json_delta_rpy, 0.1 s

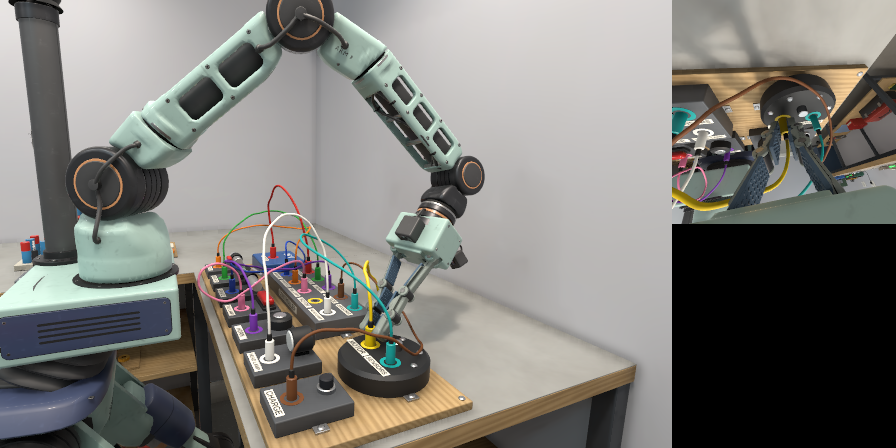R 372 -203 60, -62 -17 -76, 28 -96 -1, 13. Base. Camera 86 -690 309, 40 90 -17, 92 -40 1

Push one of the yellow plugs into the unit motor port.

{"arm": {"grip": 0.00}}
